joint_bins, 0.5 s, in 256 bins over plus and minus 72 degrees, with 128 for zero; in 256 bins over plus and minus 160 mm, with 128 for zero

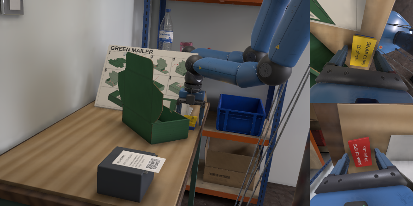R joints 32 4 88 0 -91 -35, 401 -412 35, 0 0 -100, -5 100 0, 76. L joints -45 11 78 0 -89 127, 378 -82 36, 0 0 -100, -99 13 0, 78. Torso joints 786. Base. Camera 418 1073 437, 8 -95 -28, -99 -11 7

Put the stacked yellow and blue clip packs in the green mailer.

128 128 126 128 130 128 134 128 128 125 128 130 127 134 128 128 128 128
